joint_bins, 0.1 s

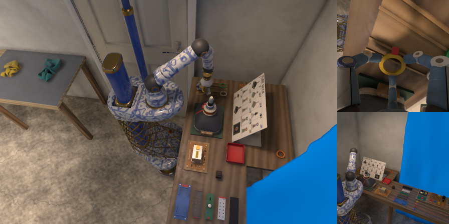R joints -24 51 20 114 -43 22 79, 363 270 42, -1 1 -100, 100 -2 -1, 48, tips 0 -33 136, 27 16 134, -28 15 134. Torso joints 589. Base. Camera 390 -774 1366, -17 51 -84, 98 20 -8

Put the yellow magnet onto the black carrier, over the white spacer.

131 124 132 130 128 132 122 59 128 128 128 128 128 128 128 128 128 128 128 128 128
